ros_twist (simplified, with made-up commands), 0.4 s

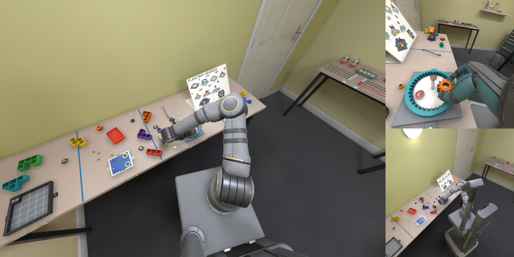R 439 59 53, 56 -9 -83, -20 -98 -3, 18, tips 14 18 104, 13 59 105, 6 37 56. Base. Camera 10 143 716, 55 -13 -82, -23 -97 0

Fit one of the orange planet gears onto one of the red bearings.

twist: {linear: {x: 0.001, y: 0.000, z: -0.032}, angular: {x: 0.00, y: 0.00, z: -0.01}}
gripper: {position: 0.003}
thumb: {thumb_x: 0.000, thumb_y: 0.000, thumb_z: 0.000}
index: {index_x: 0.000, index_y: 0.000, index_z: 0.000}
middle: {middle_x: 0.000, middle_y: 0.000, middle_z: 0.000}
cmd_vel: {linear: {x: 0.000, y: 0.000}, angular: {z: 0.000}}
